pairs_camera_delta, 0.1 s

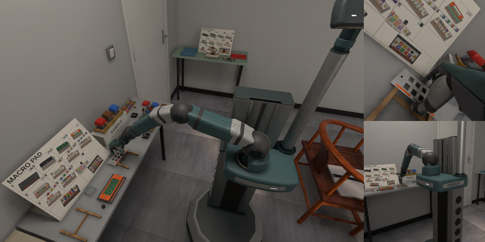R -395 204 1158, -4 78 63, -93 -25 26, 41, tips 15 9 124, 15 85 126, 6 44 74. Base. Camera 1691, 1 -76 -65

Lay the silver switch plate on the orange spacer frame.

position x=+0 y=+5 z=+5 rotation rx=+0.1 ry=+0.0 rz=+0.1 grip=-1 thumb thumb_x=+0 thumb_y=+0 thumb_z=+0 index index_x=+0 index_y=+0 index_z=+0 middle middle_x=+0 middle_y=+0 middle_z=+0 | base forward=+0 left=+0 turn_left=+0.0
